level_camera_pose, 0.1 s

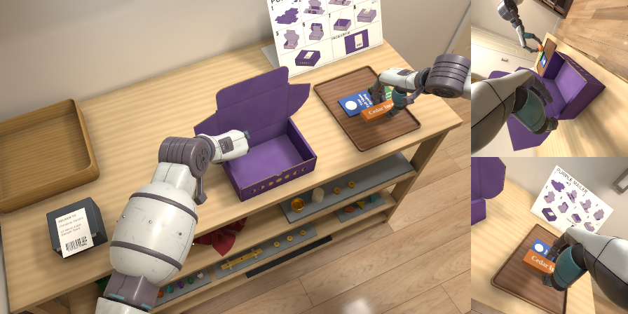R 391 920 753, -2 100 0, -40 -1 92, 31, tips 21 32 153, 30 83 154, 6 83 154. L -75 879 588, -22 83 52, -92 0 -40, 40, tips 21 -28 153, 30 -88 155, 6 -88 155. Base. Camera 1808, -4 84 54, 100 5 0
R598730438498600500460499592031t500500500i500500500m500500500 L481720397478583552408500460040t500500500i500500500m500500500 B500500500

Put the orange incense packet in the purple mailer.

R586723433498600500460499591016t502514497i500491497m500496498 L478716392489590541417515446039m500501500
